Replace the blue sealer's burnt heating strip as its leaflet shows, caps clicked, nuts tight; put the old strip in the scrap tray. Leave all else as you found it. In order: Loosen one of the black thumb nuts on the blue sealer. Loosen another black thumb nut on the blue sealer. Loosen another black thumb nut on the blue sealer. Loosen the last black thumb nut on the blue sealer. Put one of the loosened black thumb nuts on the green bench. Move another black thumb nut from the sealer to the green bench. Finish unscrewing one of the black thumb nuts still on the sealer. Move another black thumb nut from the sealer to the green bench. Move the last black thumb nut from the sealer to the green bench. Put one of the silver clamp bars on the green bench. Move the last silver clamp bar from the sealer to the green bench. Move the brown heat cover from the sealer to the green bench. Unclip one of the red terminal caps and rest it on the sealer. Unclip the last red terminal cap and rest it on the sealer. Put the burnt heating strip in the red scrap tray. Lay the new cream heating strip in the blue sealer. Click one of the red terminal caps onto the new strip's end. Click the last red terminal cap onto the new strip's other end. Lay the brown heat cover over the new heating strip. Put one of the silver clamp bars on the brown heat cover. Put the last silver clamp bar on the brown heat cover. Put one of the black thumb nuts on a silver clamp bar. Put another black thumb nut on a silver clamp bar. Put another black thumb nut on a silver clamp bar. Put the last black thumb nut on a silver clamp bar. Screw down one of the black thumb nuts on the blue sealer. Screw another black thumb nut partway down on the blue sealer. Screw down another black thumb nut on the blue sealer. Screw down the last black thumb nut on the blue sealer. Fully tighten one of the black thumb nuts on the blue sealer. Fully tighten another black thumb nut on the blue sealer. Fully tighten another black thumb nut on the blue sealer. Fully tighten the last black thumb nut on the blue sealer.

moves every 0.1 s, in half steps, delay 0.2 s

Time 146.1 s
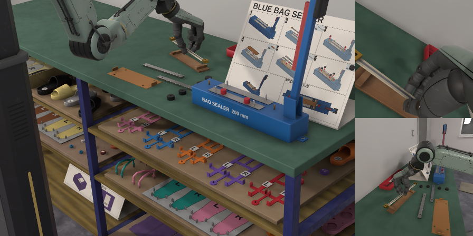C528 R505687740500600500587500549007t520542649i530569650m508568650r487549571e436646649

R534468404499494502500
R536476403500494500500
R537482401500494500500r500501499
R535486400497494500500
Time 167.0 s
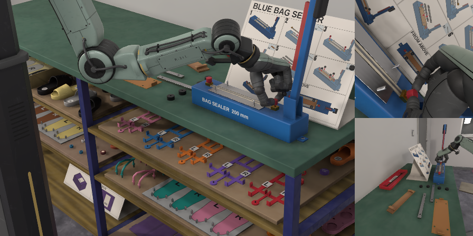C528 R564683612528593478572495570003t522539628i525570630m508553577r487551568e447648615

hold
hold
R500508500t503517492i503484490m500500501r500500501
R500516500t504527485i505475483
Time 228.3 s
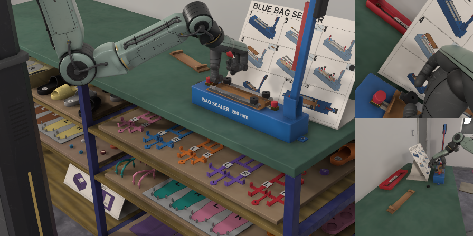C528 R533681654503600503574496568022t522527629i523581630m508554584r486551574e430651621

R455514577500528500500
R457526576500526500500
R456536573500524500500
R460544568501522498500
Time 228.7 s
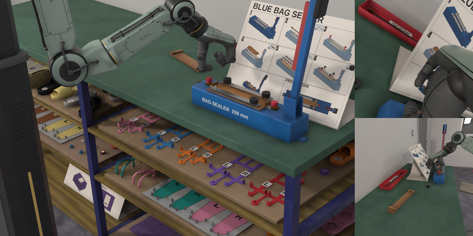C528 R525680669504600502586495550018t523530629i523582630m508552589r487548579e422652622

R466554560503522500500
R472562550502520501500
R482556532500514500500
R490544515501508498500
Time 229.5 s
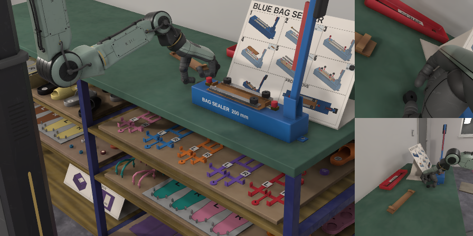C528 R514699689505600501596495527017t523531629i523582630m508552589r487548579e418652620

hold
hold
R501508498
R504518498
R503518500
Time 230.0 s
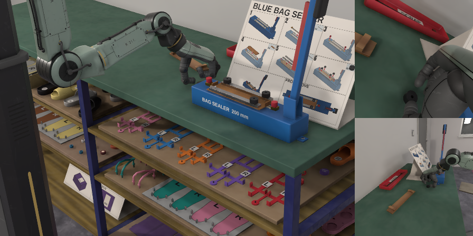C528 R514700689505600502596495526017t523531629i523582630m508552589r487548579e418652620

R500514500i500499500
R500510500t500504500i501495500
hold
R500504500t500504500i501495500
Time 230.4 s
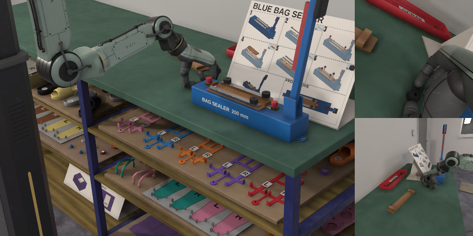C528 R514703689505600502596495526017t523531629i523582630m508552589r487548579e418652620

Ri500496500
Rt500502501i500496501
Rt500498501i499500500
Rt500501499i500498498m500500499r500500499
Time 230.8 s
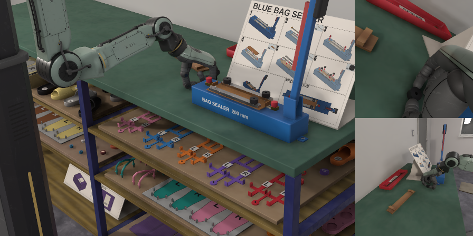C528 R514703689505600502596495526011t522534628i524576630m508552589r487548579e418652620

Rt500505498i501495497m500499496r500500497
R500500500t500507498i501493497r500500496
R500494500t501506498m500500496
R500486500t501507498i501492498m500500496r500500497
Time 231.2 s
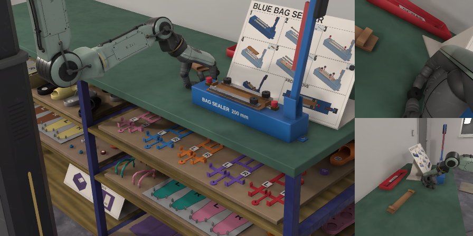C528 R514704689505600502596495526008t522536627i524574629m508552587r487548577e418652620

R501476498500498500500i501491497m500500496r500500497
R503464490500488500500t501507498m500500496r500500497
R505454478500480500500m500500496r500501497
R509452461500474500500t501508497m500500496r500501497
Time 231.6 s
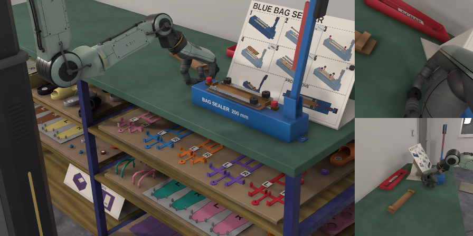C528 R514700689505600502596495528007t523536628i524574630m508552582r487548573e418652620

R513452449500468500500
R516454443500466500500m500501498r499501497
R516458439499466502500
R516462439499468502500
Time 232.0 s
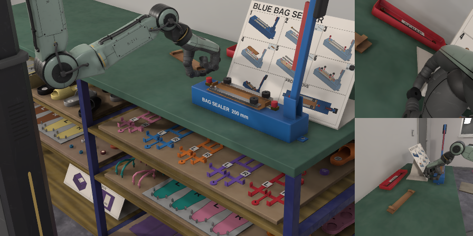C528 R516689679505600503587495549007t523536628i524574630m508552578r487549570e416652619

R516466439500468500500t500508497m500501499r500502499
R516472439498466499500
R516474439497466500500
R516482439499468502500
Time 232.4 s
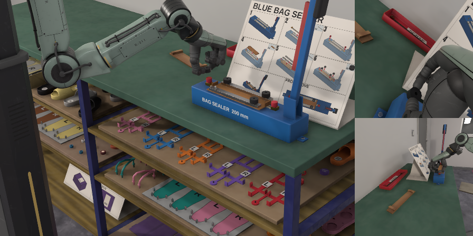C528 R520681666504600504572494569008t522536628i524574630m508553576r486551567e419652620

R518490440499468502500
R516500443497466503500
R513512449499468502500
R511526465499474502500
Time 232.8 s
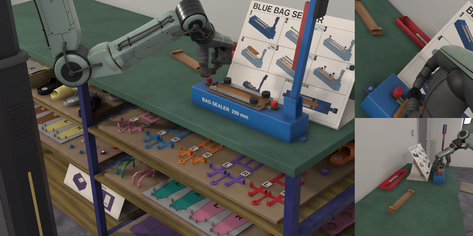C528 R523677654503600505555494584008t522536628i524574630m508554576r486552567e428652620

R505532481499482502500
R501522493
R500510497498498499500
hold
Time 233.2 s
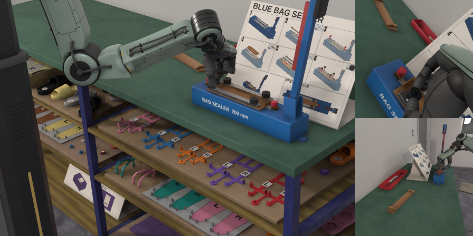C528 R525682645501600505536495593008t522536628i524574630m508554576r486552567e435650618

hold
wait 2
R499502502
R499504502
R500506500
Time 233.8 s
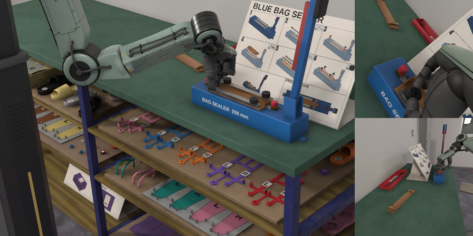C528 R525683645502600505535495593008t522536628i524574630m508554576r486552567e435650618

R500508500
R500510500
hold
hold
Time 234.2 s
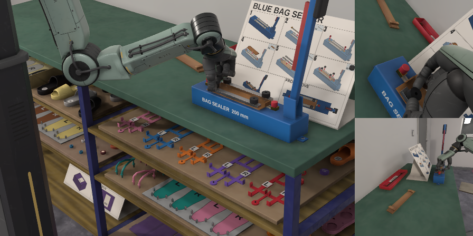C528 R525684645502600505535495593008t522536628i524574630m508554576r486552567e435651618

R502502501499500502500t501506497i501494497
Rt500502499i500498499
R500504500t500499500i500501500
hold
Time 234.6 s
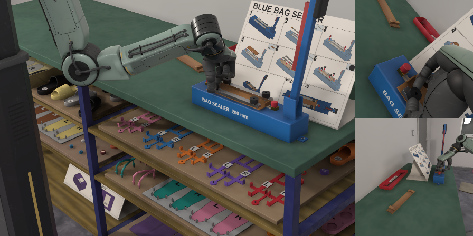C528 R525685645502600504536496593008t522536628i524574630m508554576r486552567e435651618

Rt500498500
Ri500501500
R500498500t500496500i500503500
R500494500t500494501i499507500m500499504r500498503
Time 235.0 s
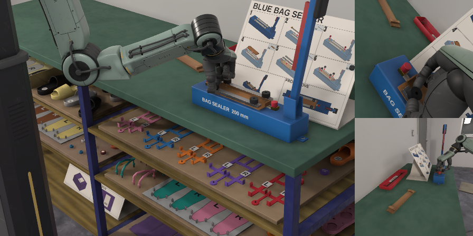C528 R524685645501600504536496593010t522535628i524575630m508554576r486552567e435651618

R500476500m500499508r500497507
R500460500t500499500i499503500m500498509r500497508
R500454500t500502500m500500507r500498507
R500456500m499500505r500500505
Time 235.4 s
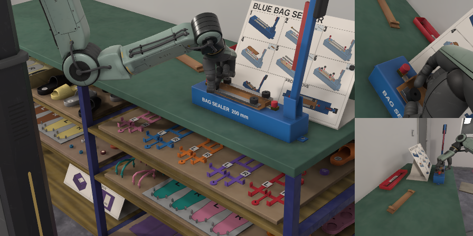C528 R524683645501600504535496593019t522529629i523581631m508553580r486550570e435650618

R500474500m499501504r500500504
R500492500
hold
hold
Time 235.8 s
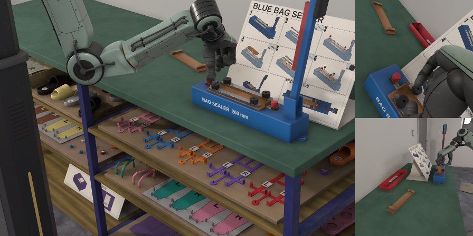C528 R525674645502600504536496593017t522531629i523582631m508552588r486549578e438650618

hold
Rt501497505i500505507m500500505
Rt501486515i498518517m499503524
Rt500470519i503532518m499527549
Rt497463513i507534510m500564552
Rt498472504i507520502m502567533
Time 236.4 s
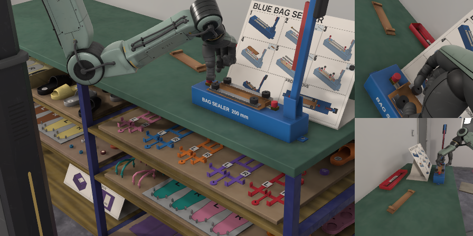C528 R524674645501600504536496593020t522529632i522585635m507552593r486548580e438650618

Rt498486499i506510499
Rt499494498i503504499m501518500
Rt499497499m500506500
hold
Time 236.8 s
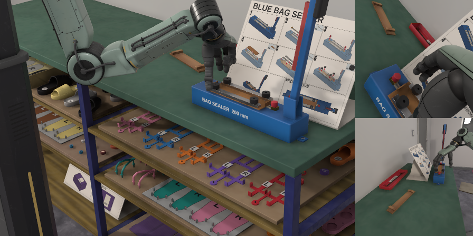C528 R524674645501600504536496593112t520490648i529623650m508620650r486548580e438650618

hold
R502498501500506500500t500508501i500494501m500496500
R503496503500512500500t500512501i500490501m500492500
R506496502500514500500t500514501i500488501m500490500
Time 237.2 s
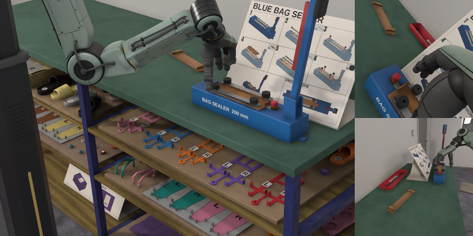C528 R524674645501600504536496593115t519487647i531625649m508626650r486548580e438650618

R507498504499516502500t500512500i500490500m500489500
R509502505499518502500t500506500i500490500m500489500
R509504505500518500500t500505500i500496500m500495500
R510504503497516500500i500497500m500495500
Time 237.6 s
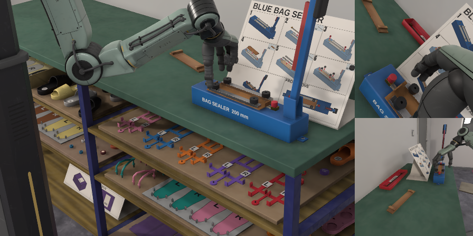C528 R526674645501600503545497589092t520502649i531612650m508615650r486548580e437650619

R510504503497516500500t500505500i500501500m500499500
R509504505499518502500t500508500i500498500m500497500r500500498
R509506505500518500500t499500500m500498500r500500501
R510508503498518499500t500497500r500500501
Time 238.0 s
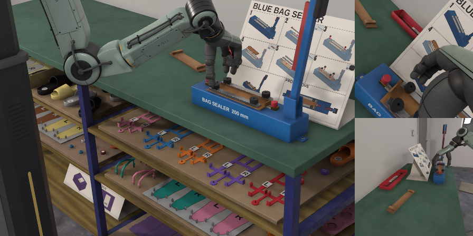C528 R528675646501600502557498582081t520507649i531607650m508608650r486548580e435650619

R509508502497516500500
R506510502499516502500
R505512504499516502500
R503516503498510499500
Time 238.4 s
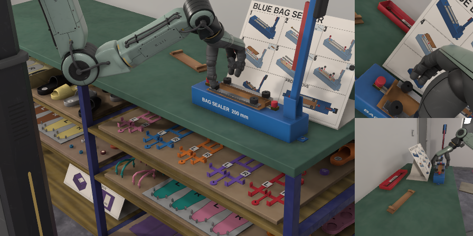C528 R530676647500600501568499574079t519507649i531605650m508606650r486548580e434651620

R497518503
R489510520
R484502539
R495500545
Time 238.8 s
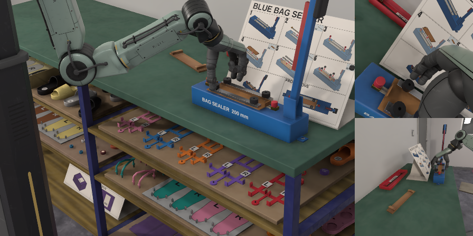C528 R531680647500600500573500568079t520507649i531605650m508606650r486548580e431651620

R510500542t501504501
R527500527t500507501
R538500510t498508501
R537498489t496507500
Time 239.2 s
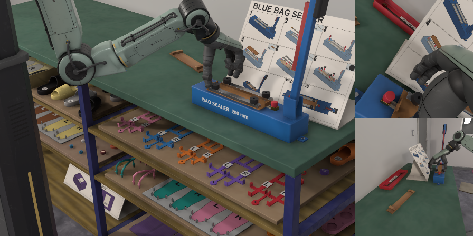C528 R529680656500600500573500568085t521501648i531605650m508606650r486548580e431651621

R530498470t492505500
R512500460t491500499
R492500462t494496499
R473500476t497493499
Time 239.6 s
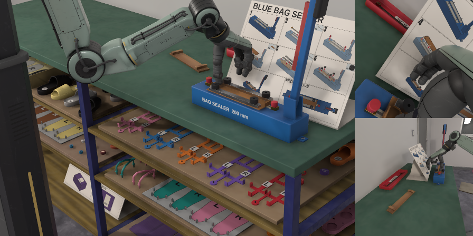C528 R536680656500600500573500568074t524512649i531605650m508606650r486548580e437650622

R464500491t500492500
R466502511t503492500
R473502527
R491500536t509499501
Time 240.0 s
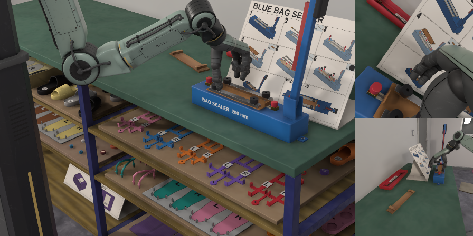C528 R533680650501600500573499568076t511510648i531605650m508606650r486548580e432651621

R512500539t510504501
R531500528t507508501
R541500507t502510501
R537498486t497510501
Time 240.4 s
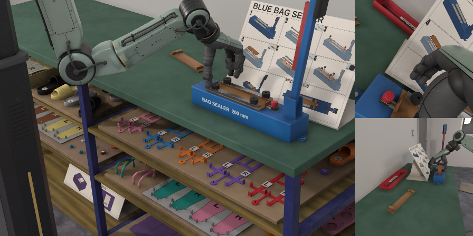C528 R530680656500600500573500568088t521498648i531605650m508606650r486548580e431651622

R525498469t494507500
R506500461
R486502463t492496499
R469502478t492490500
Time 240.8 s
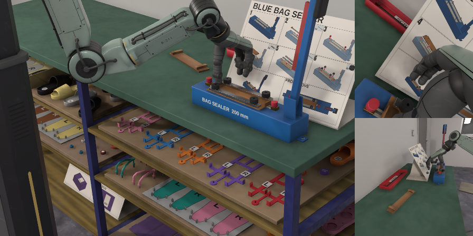C528 R537680655500600500573500568073t526514649i531605650m508606650r486548580e437650622

R461502494t495486500
R465502515t501485500
R475502531t506489500
R495500537t508496501
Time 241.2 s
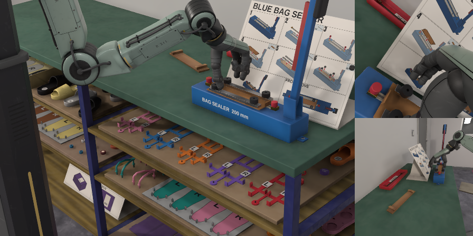C528 R532680650501600500573499568074t511513648i531605650m508606650r486548580e432651621

R514500537t510502501
R517502524t508507501
R511502509t504510501
Rt500510501
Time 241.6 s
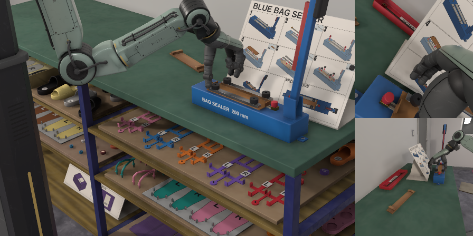C528 R530680656500600500573500568090t519496648i531605650m508606650r486548580e431651622

Rt498508500
Rt497506500
Rt496504500
Rt496502500
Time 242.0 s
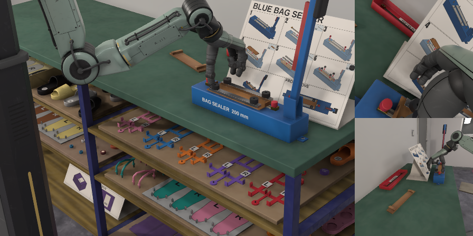C528 R531680658500600500573500568080t524507649i531605650m508606650r486548580e432651622

R501500498t496500500
Rt496499500
Rt495498500
Rt494497499
hold
R511500496t494496499
R526500493t493496499
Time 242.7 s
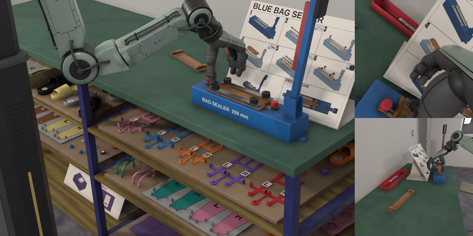C528 R531680658500600500573500568076t522510649i531605650m508606650r486548580e432651622

R533500485
R531500471500498500500t487499500
R524500468t485498500
R511500478t483493499
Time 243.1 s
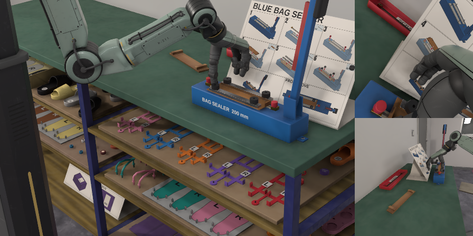C528 R534680657500600501574500567079t529507648i531605650m508606650r486548580e435650622

hold
Rt502499500
Rt507501501
hold
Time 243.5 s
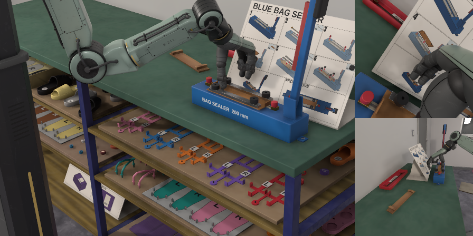C528 R538680653499600501573500568080t513506648i531605650m508606650r486548580e438650621

Rt506501501
R500500500t505501500
Rt505500500
hold
